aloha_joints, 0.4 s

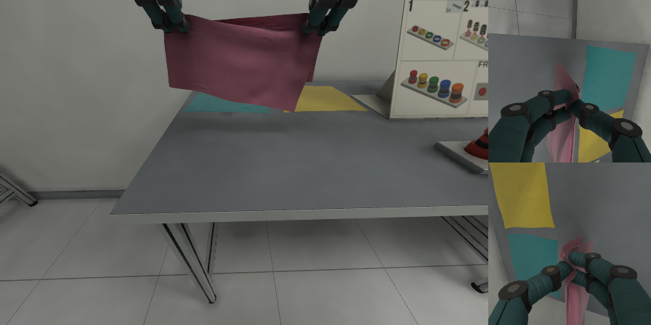R joints 96 55 -60 119 71 -95 -98, 497 -100 200, 43 0 -90, -90 -1 -43, 0, tips 0 -6 144, 12 7 146, -12 6 145. L joints 97 54 -60 118 -109 96 82, 497 99 202, 43 0 -90, 90 0 43, 0, tips 0 7 144, 12 -6 145, -12 -4 146. Torso joints 446. Base. Head 0 40. Camera 190 1 196, 77 0 -64, 0 -100 0
[1.685, 0.946, -1.046, 2.062, -1.908, 1.672, 1.438, 0.00, 0.000, 0.007, 0.144, 0.012, -0.006, 0.145, -0.012, -0.004, 0.146, 1.684, 0.963, -1.056, 2.074, 1.234, -1.652, -1.711, 0.00, 0.000, -0.006, 0.144, 0.012, 0.007, 0.146, -0.012, 0.006, 0.145, 0.446, 0.000, 0.000, 0.000, 0.001, 0.699]

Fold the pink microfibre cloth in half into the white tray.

[1.685, 0.945, -1.046, 2.062, -1.908, 1.673, 1.439, 0.00, 0.000, -0.004, 0.139, 0.012, 0.001, 0.142, -0.012, 0.007, 0.141, 1.683, 0.965, -1.055, 2.076, 1.234, -1.652, -1.711, 0.00, 0.000, 0.005, 0.139, 0.012, -0.004, 0.142, -0.012, 0.000, 0.142, 0.446, 0.001, -0.027, 0.001, 0.001, 0.699]
